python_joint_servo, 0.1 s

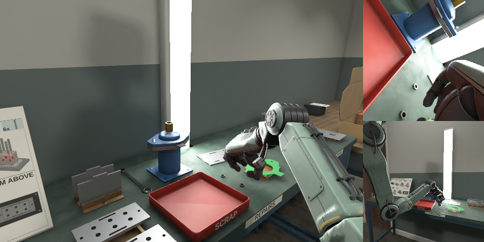R joints 13 3 115 7 -73 -42, 600 -94 41, 19 -33 -92, 92 39 5, 11, tips 22 35 129, 23 78 131, 8 52 89, -14 48 79. Torso joints 667. Base. Camera 54 292 396, 91 -30 -28, -32 -95 0
arm.servo_j([0.220, 0.051, 2.007, 0.131, -1.279, -0.728])
arm.gripper.move(0.011)
arm.move_thumb(0.022, 0.035, 0.129)
arm.move_index(0.023, 0.078, 0.131)
arm.move_middle(0.008, 0.052, 0.089)
arm.move_ring(-0.014, 0.048, 0.079)
torso.move(0.667)
base.move(0.000, 0.000, 0.000)

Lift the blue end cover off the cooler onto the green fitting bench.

arm.servo_j([0.268, 0.103, 2.005, 0.223, -1.391, -0.708])
arm.move_index(0.023, 0.077, 0.131)
arm.move_ring(-0.014, 0.049, 0.079)
